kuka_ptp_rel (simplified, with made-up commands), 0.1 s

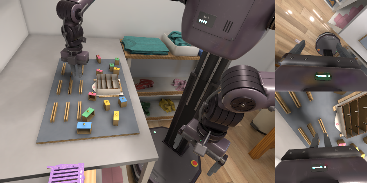R joints 91 74 -116 93 -65 -1 72, 423 -440 90, -1 1 -100, -60 80 1, 18. L joints 82 46 -103 111 -75 -11 154, 407 176 110, 0 0 -100, 0 -100 0, 110. Torso joints 805. Base. Camera 771 192 564, -63 -47 -62, -67 73 14

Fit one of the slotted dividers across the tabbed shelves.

R: PTP_REL {A1 0.03, A2 -1.62, A3 -0.13, A4 -2.14, A5 -0.08, A6 0.57, A7 -4.30}
L: PTP_REL {A1 0.01, A2 0.05, A3 0.01, A4 0.11, A5 -0.01, A6 -0.03, A7 0.06}
